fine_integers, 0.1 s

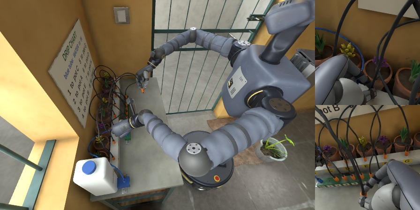R 594 -44 175, -16 69 -71, 98 1 -20, 2, tips 15 35 124, 16 58 126, 7 45 62, -10 43 56, -22 42 51. L 698 202 84, 53 -39 -75, -61 -80 -1, 0, tips 17 -38 124, 17 -54 126, 7 -44 63, -10 -42 56, -22 -41 51. Base. Camera 445 585 751, 5 -66 -75, -99 -14 6
59375,-4351,17457,-17642,-16497,-5060,179,1524,3496,12443,1629,5814,12587,656,4536,6207,-1048,4263,5563,-2202,4193,5054,69812,20185,8370,26075,-8880,9905,0,1749,-3847,12425,1736,-5401,12609,680,-4442,6296,-1042,-4231,5614,-2181,-4141,5116,0,0,0

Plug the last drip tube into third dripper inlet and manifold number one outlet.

59735,-4282,17246,-17648,-16474,-5013,0,1696,4979,11953,1893,4283,11987,651,4542,6206,-1072,4275,5568,-2127,4107,5107,69833,20173,7929,26194,-8853,9493,55,1850,-6883,10950,2228,-2254,10888,677,-4447,6293,-1065,-4255,5599,-2116,-4098,5134,6,0,0
